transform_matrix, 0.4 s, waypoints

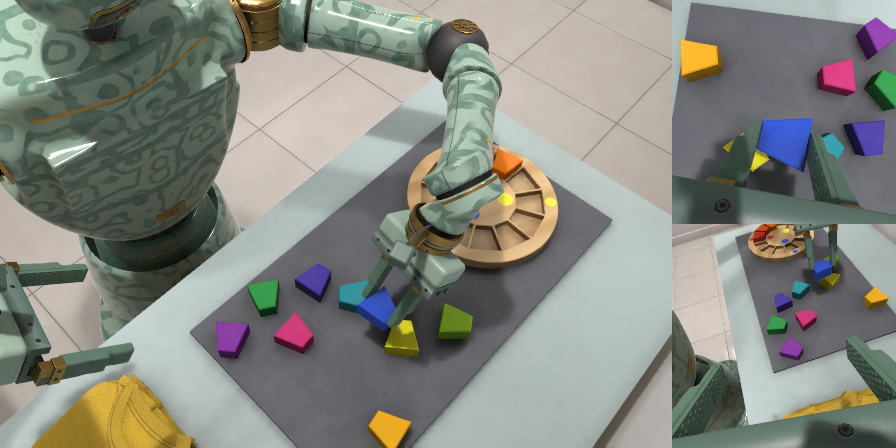R 444 -187 1012, 8 77 -63, 100 -6 5, 110. L 585 113 863, -2 -50 -86, -100 5 0, 43. Base. Camera 825 -171 1600, -43 36 -83, 64 77 0
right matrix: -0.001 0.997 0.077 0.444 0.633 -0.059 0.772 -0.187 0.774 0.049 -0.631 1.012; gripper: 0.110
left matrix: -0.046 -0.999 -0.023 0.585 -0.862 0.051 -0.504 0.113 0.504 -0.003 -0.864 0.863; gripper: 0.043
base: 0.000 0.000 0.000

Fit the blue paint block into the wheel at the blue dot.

right matrix: -0.001 0.997 0.078 0.444 0.633 -0.060 0.772 -0.187 0.774 0.050 -0.631 1.012
left matrix: 0.317 -0.929 0.190 0.575 -0.803 -0.370 -0.468 0.161 0.505 -0.004 -0.863 0.863; gripper: 0.035
base: 0.000 0.000 -0.001
